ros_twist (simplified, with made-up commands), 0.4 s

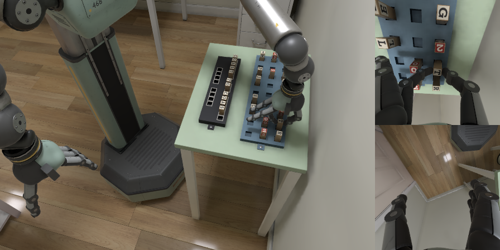R 392 -467 232, 0 0 -100, 0 100 0, 126, tips 0 -75 145, 23 74 147, 0 74 147, -23 74 147. L 686 114 41, 0 0 -100, 93 36 0, 15, tips 0 17 145, 23 -98 134, 0 -16 147, -23 -102 130. Base. Camera 811 -484 803, -40 44 -81, 80 59 -7

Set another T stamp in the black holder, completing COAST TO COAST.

right_twist: {linear: {x: 0.000, y: 0.000, z: 0.000}, angular: {x: 0.00, y: 0.00, z: 0.00}}
right_gripper: {position: 0.126}
right_thumb: {thumb_x: 0.000, thumb_y: 0.000, thumb_z: 0.000}
right_index: {index_x: 0.000, index_y: 0.000, index_z: 0.000}
right_middle: {middle_x: 0.000, middle_y: 0.000, middle_z: 0.000}
right_ring: {ring_x: 0.000, ring_y: 0.000, ring_z: 0.000}
left_twist: {linear: {x: -0.017, y: -0.006, z: 0.110}, angular: {x: 0.00, y: 0.00, z: 0.00}}
left_gripper: {position: 0.000}
left_thumb: {thumb_x: 0.000, thumb_y: -0.016, thumb_z: -0.005}
left_index: {index_x: 0.000, index_y: 0.027, index_z: 0.022}
left_middle: {middle_x: 0.000, middle_y: 0.025, middle_z: -0.009}
left_ring: {ring_x: 0.000, ring_y: 0.026, ring_z: 0.022}
cmd_vel: {linear: {x: 0.000, y: 0.000}, angular: {z: 0.000}}
